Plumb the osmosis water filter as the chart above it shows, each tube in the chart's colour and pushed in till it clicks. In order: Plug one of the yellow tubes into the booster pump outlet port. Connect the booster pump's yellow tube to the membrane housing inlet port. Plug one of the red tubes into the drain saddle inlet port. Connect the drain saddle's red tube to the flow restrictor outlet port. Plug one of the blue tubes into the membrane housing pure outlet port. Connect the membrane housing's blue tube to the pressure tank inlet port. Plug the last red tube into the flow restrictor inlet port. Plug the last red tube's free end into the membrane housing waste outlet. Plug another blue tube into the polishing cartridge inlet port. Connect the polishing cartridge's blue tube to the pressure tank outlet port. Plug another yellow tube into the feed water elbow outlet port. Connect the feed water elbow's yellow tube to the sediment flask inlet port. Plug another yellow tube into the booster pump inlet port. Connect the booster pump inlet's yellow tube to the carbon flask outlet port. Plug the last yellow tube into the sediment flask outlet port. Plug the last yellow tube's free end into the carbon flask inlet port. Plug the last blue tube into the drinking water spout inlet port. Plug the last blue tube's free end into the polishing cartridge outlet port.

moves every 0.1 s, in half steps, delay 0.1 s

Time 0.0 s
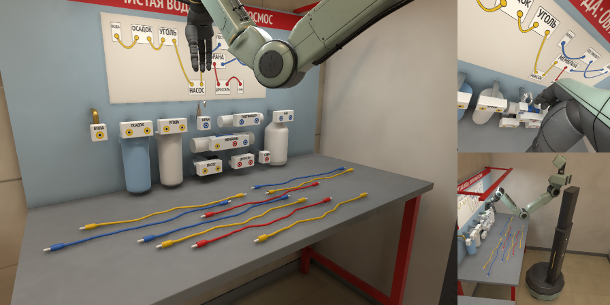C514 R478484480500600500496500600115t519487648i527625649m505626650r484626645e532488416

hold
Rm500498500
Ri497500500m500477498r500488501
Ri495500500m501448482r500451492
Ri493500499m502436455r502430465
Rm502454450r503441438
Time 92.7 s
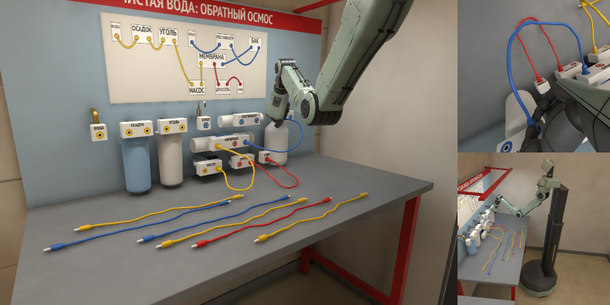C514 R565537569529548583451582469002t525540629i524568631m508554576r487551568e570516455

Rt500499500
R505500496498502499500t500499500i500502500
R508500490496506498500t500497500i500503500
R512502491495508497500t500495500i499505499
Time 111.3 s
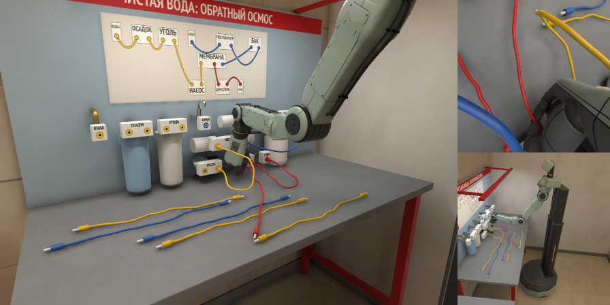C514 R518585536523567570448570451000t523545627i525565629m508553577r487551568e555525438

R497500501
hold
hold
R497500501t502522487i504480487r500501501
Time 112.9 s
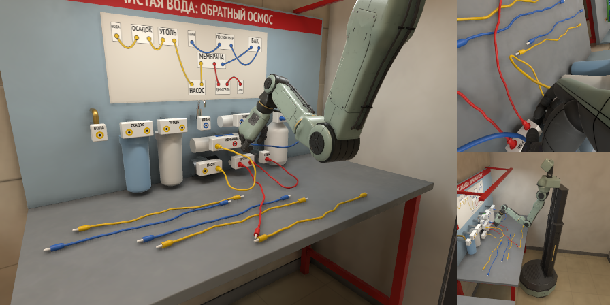C514 R529555515506576564415538463011t522536629i523578630m508553589r487548580e571536420

R477472378464532542500
R465492376455530532500
R460506378449528527500
R458512381447528521500
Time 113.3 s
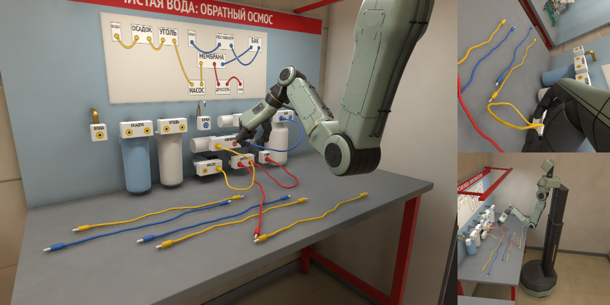C514 R523552491497591542403508477011t522535629i523578630m508553589r487548580e574538409

R459516380443528517500
R459518380440528510500
R460520380439526508500
R466522386439526503500
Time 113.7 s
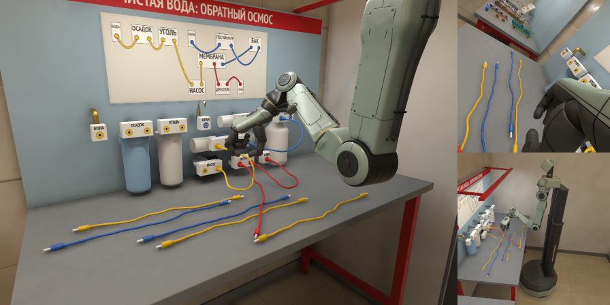C514 R514556462492600502400492499011t522535629i523578630m508553589r487548580e577540397

R472522393442526498500
R477528405448522495500
R483540422455518494500
R488550446468514496500
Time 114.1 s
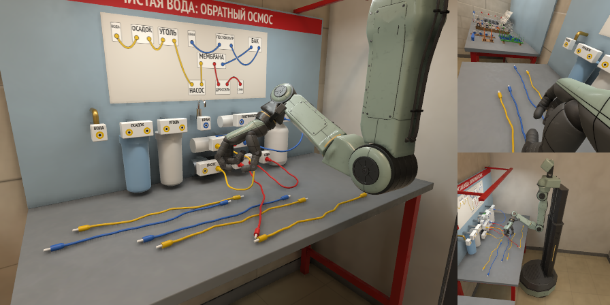C514 R508561439491593464402498519011t522535629i523578630m508553589r487548580e581540388

R495556472483508498500
R499544490
R501520498
hold
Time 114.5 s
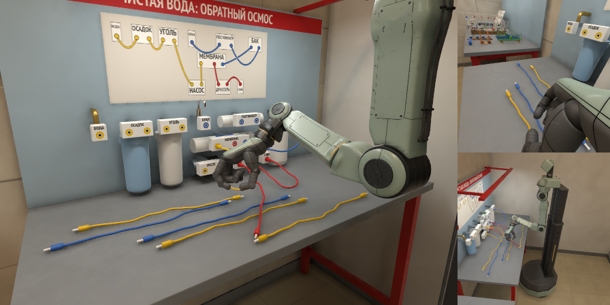C514 R507571433491588454403503524011t522535629i523578630m508553589r487548580e584540383

R500500500
hold
R507510495502494501500
R521530486505484498500
R530546478508476498500
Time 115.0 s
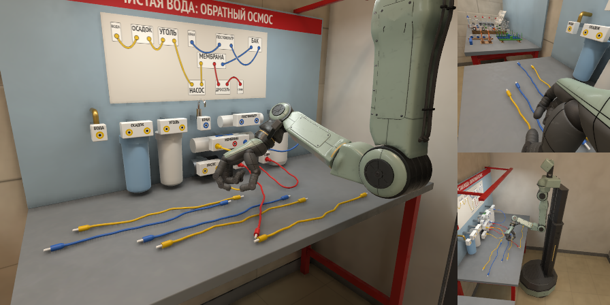C514 R507572432491589455403502522011t522535629i523578630m508553589r487548580e584540382

R539554471508470498500
R542558468507468499500
R542558468506468501500
R534556471506472501500
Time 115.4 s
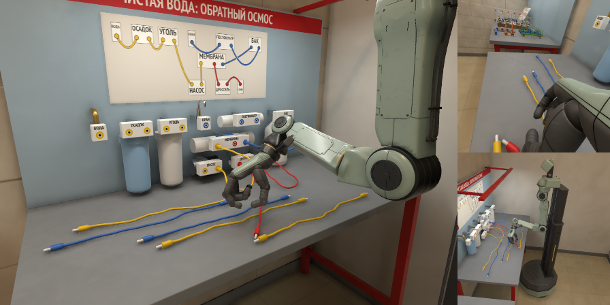C514 R516584426501591459400502501011t522535629i523578630m508553589r487548580e586540379

R520552479504482500500
R510546490t500503500i500497500
R504540493500498500500t500505500i500495500
R500526496
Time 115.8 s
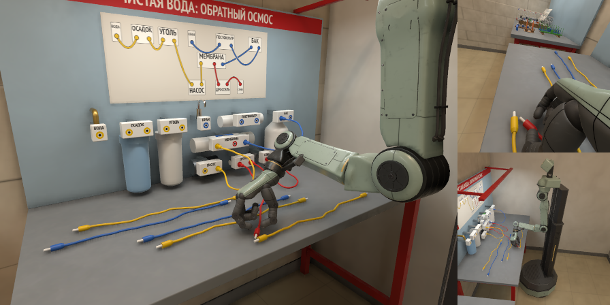C514 R521596422507592462401502487010t522536629i523577631m508553589r487548580e587539376

R498510499i500495500
Rt500496500i500499500
Rt500501498i501496498m500499499r500500499
Rt501507496i502492496m500500496r500500496
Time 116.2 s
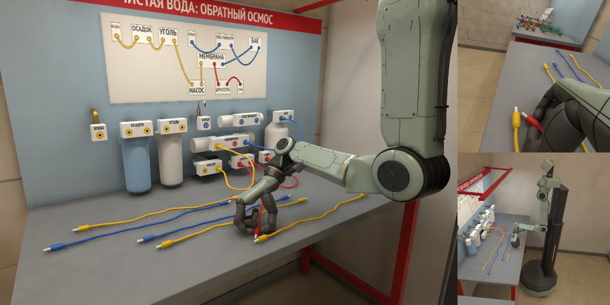C514 R521599421506592462401501486005t523539629i524573631m508553589r487548580e587539376

Rt501512495i502489495
Rt501510496m500500496r500500496
R501502498t501511496i501490496m500500496r500500497
Ri502490496m500500496r500500497
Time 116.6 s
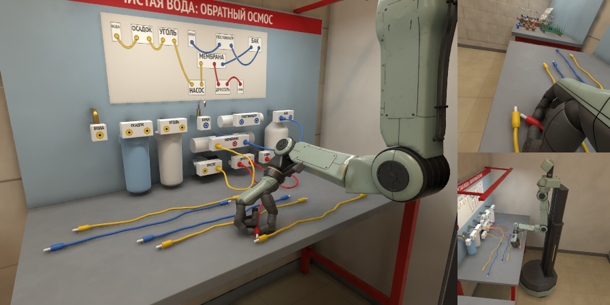C514 R521599421506592462401501486002t522541627i525570629m508553584r487549575e587539376

Ri502489496m500500496r500500497
Rt502511496m500500496r500501497
hold
R499494502496500500500m500500497r500501497
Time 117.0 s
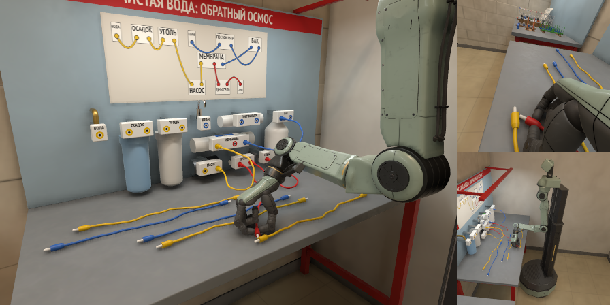C514 R521599421506593463401501487001t522541627i525569630m508553580r487549572e587539376

R493478510484500500500
R488458523478502499500t502510496m500501498r500501497
R488442543479502493500
R490442560490504481500i502491495m500501499r500502499
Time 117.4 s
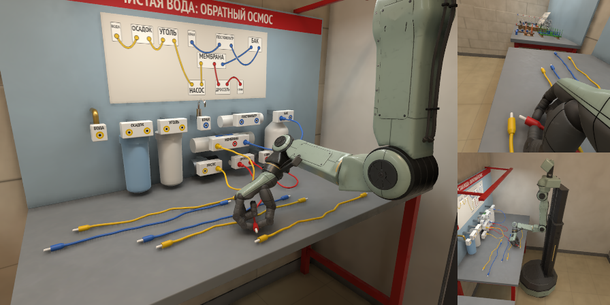C514 R520594423506588454401500487001t522541627i525569630m508553577r487550569e584540381

R491454575513508468500t503511496i502490494
R492462582529514459500i502489494
R492460587537522457500t503508497i501492496
R491458588541530458500t503509497
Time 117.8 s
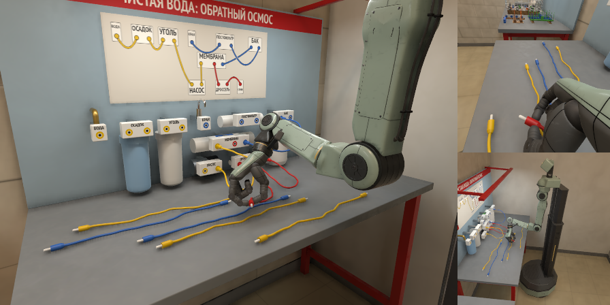C514 R519583439522588458403522495002t521541627i525569630m508554576r487552567e577540395

R492454587542536464500t503510496i501490495
R492452582540540469500t503512495i502489494
R495452577539544474500i502489494
R496454571539548478500t503513495i502488494
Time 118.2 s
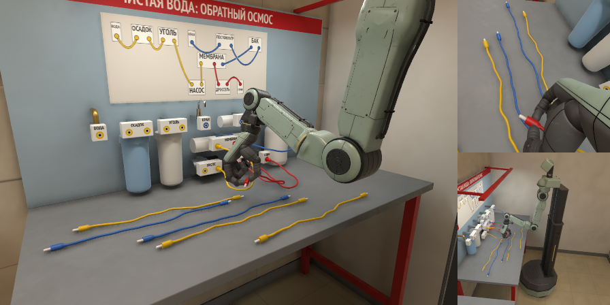C514 R518574459539589476416545530002t522541628i525569630m508554576r487552567e570539403

R498456567539550483500i501487493
R501460562538552484500
R504462559538552489500
R508464557539552492500
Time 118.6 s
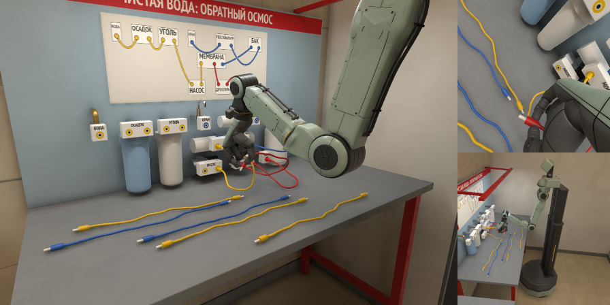C514 R517564474544589485443541571001t522541628i525569630m508554576r487552567e564538407

R510466553541552492500
R512472550541550492500
R516476550542550493500
R517478548546548495500
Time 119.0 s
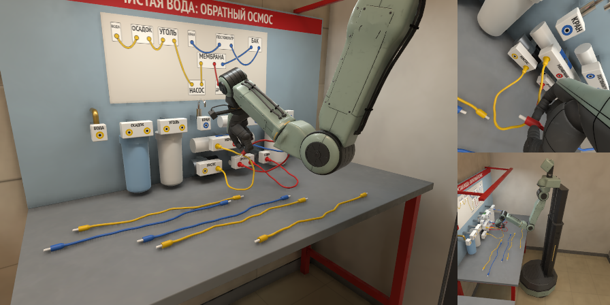C514 R520555488544590495484514598001t522541628i525569630m508554576r487552567e559536410

R520480547548544496500
R521482545550542496500
R521486545554538493500
R519492545558532493500
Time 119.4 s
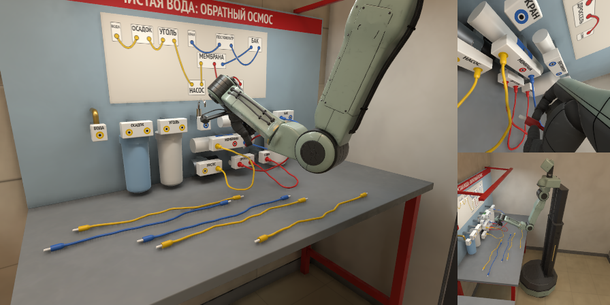C514 R524550499547587512518477596001t522541628i525569630m508554576r487552567e556536410

R520496543561524492500
R516504541560516490500
R508516536561506488500
R498528533559494489500
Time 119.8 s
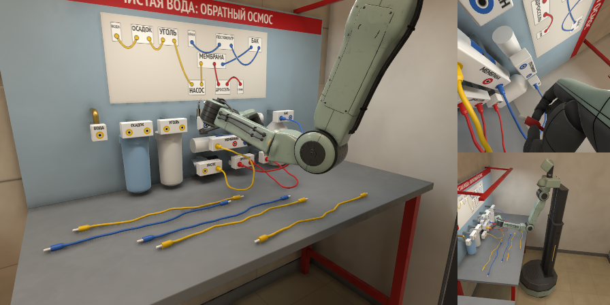C514 R528549509555575536530441575001t522541628i525569630m508554576r487552567e556536409

R488542530551484489500
R478548531542478489500
R464544542530478491500
R455534549518480496500
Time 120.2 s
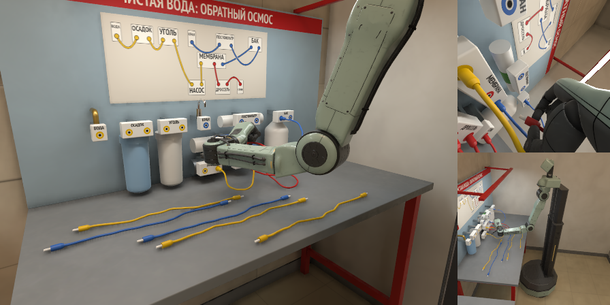C514 R526556517556549567518414548001t522541628i525569630m508554576r487552567e557536409

R461518551507488499500
R472506544502496501500
R485498524
hold
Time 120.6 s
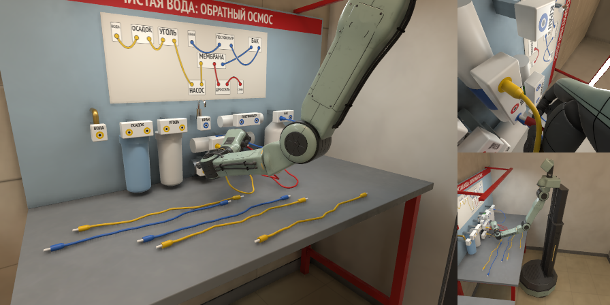C514 R517560528550541576512410541001t522541628i525569630m508554576r487552567e548531417

hold
hold
hold
hold
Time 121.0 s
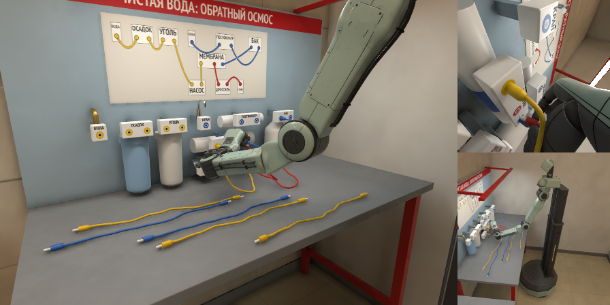C514 R517560529550542576512410541001t521541628i525569630m508554576r487552567e548531418

hold
hold
R499492502
R501486503
